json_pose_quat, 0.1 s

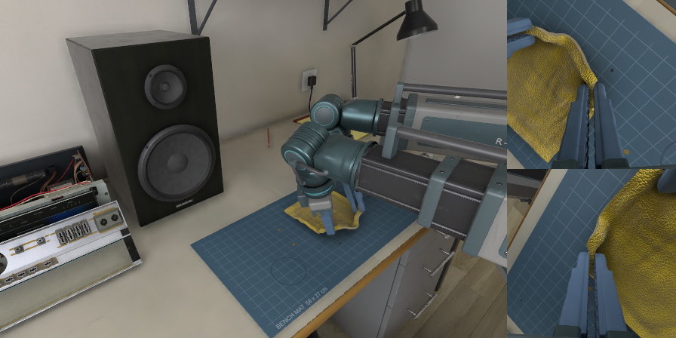R 355 -243 34, -37 13 -92, 92 -9 -39, 5. L 421 -160 33, -25 -29 -92, -10 96 -28, 4. Camera 469 366 471, 19 -85 -50, -98 -20 -3
{"right": {"position": [0.355, -0.243, 0.034], "rotation": [0.176, -0.733, -0.649, 0.098], "gripper": 0.005}, "left": {"position": [0.421, -0.160, 0.033], "rotation": [0.131, 0.030, -0.980, 0.145], "gripper": 0.004}}

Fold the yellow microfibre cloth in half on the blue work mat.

{"right": {"position": [0.355, -0.243, 0.035], "rotation": [0.185, -0.734, -0.648, 0.088], "gripper": 0.006}, "left": {"position": [0.421, -0.161, 0.034], "rotation": [0.135, 0.030, -0.979, 0.147], "gripper": 0.006}}
